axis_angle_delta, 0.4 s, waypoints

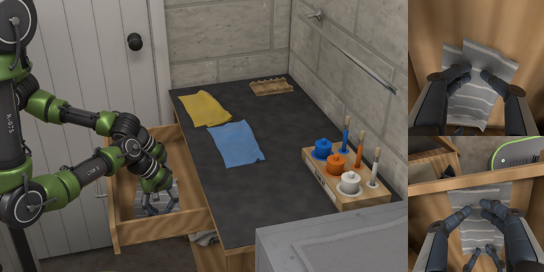R 351 -38 731, 3 0 -100, -100 7 -3, 14, tips 0 -16 145, 12 15 147, -12 15 146. L 357 128 706, 0 0 -100, 100 2 0, 15, tips 0 16 145, 12 -16 147, -12 -15 146. Base. Camera 277 -1118 1649, 17 83 -53, 97 -22 -5

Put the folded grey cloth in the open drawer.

right position: -1.7 0.4 -2.1; rotation: -0.09 1.00 -0.02 1.3; gripper: 1.5; thumb: 0.0 0.0 0.0; index: 0.0 0.0 0.0; middle: 0.0 0.0 0.0
left position: 0.0 0.0 0.0; gripper: 1.5; thumb: 0.0 0.0 0.0; index: 0.0 0.0 0.0; middle: 0.0 0.0 0.0
base: 0.0 0.0 0.0
